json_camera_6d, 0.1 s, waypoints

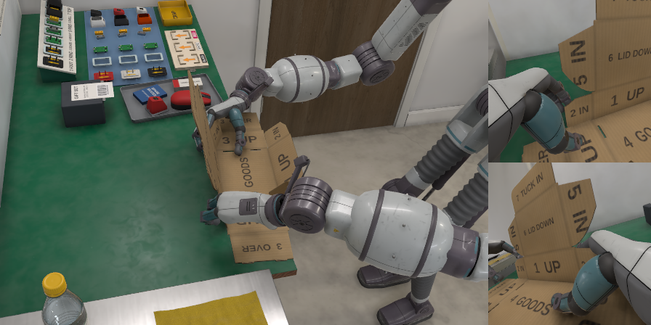R -57 -36 1382, 6 95 -31, -89 -8 -44, 60, tips 33 20 153, 30 101 155, 6 100 155. L -26 119 1168, -15 29 95, 99 5 14, 56, tips 22 -20 153, 30 -96 155, 6 -96 154. Base. Camera 1731, 6 -73 -68
{"right": {"position": [-0.057, -0.036, 1.382], "rotation": [0.442, -0.306, -0.843, -0.895, -0.085, -0.439], "gripper": 0.060, "thumb": [0.033, 0.020, 0.153], "index": [0.030, 0.101, 0.155], "middle": [0.006, 0.100, 0.155]}, "left": {"position": [-0.026, 0.119, 1.168], "rotation": [0.008, -0.956, 0.295, 0.989, 0.052, 0.138], "gripper": 0.056, "thumb": [0.022, -0.020, 0.153], "index": [0.030, -0.096, 0.155], "middle": [0.006, -0.096, 0.154]}, "base": [0.000, 0.000, 0.000]}

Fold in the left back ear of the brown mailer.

{"right": {"position": [-0.055, -0.032, 1.385], "rotation": [0.450, -0.294, -0.843, -0.891, -0.090, -0.445], "gripper": 0.065, "thumb": [0.022, 0.015, 0.153], "index": [0.030, 0.099, 0.155], "middle": [0.006, 0.100, 0.155]}, "left": {"position": [0.020, 0.093, 1.187], "rotation": [0.168, -0.851, 0.498, 0.948, 0.279, 0.156], "gripper": 0.056, "thumb": [0.022, -0.020, 0.154], "index": [0.030, -0.096, 0.155], "middle": [0.006, -0.096, 0.154]}, "base": [0.000, 0.000, 0.000]}
